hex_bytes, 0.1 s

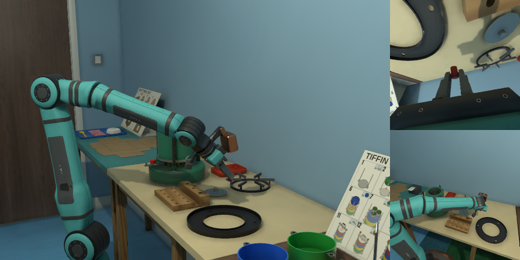R 115 489 1608, 61 76 23, -36 0 93, 19. Camera 614, 0 20 98, 100 2 0

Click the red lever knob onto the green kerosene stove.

86D8FE76F800800800FF8
